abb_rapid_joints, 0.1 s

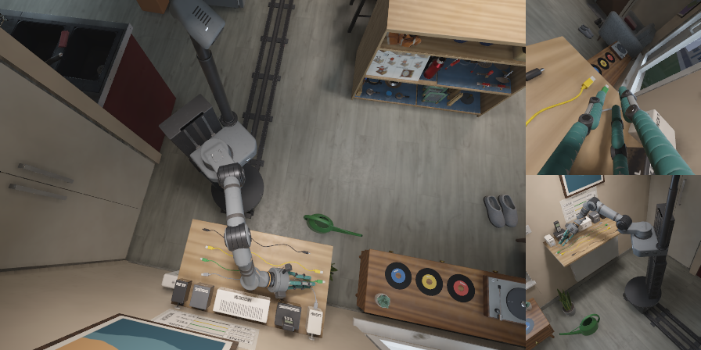R joints 7 23 61 84 -76 -65 151, 782 -63 75, 66 57 -49, 40 29 87, 30. Torso joints 855. Base. Camera 567 -62 1368, -23 13 -96, 66 75 -6
MoveAbsJ [6.7,23.0,60.8,84.5,-75.7,-64.9,150.8], vmax, fine, tool0;
g_MoveTo 29.8;
Set_torso [854.8];
Set_base [0.0,0.0,0.0];

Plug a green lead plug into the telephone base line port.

MoveAbsJ [7.5,21.3,64.2,80.8,-75.9,-65.8,151.0], vmax, fine, tool0;
g_MoveTo 30.4;
